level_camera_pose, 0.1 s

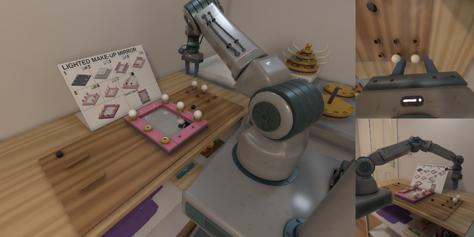R 77 415 993, -1 100 0, -77 -1 64, 48. Base. Camera 534, 0 59 81, 100 0 0
R519604498499600500423499564048 B500500500

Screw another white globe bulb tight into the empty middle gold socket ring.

R523607503499600500405499531048
